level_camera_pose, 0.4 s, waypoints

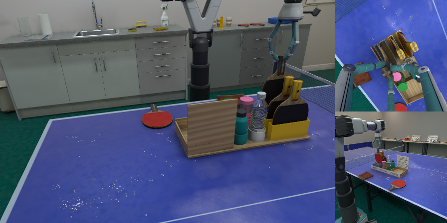R 446 261 965, 0 100 0, -74 0 -67, 21, tips 0 -24 198, 3 2 194, -20 11 199. Base. Camera 576, -2 44 90, 100 4 0
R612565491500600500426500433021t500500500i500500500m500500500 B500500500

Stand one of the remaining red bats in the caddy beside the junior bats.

R611567491500600500426500433006t499524493i495496498m527472485
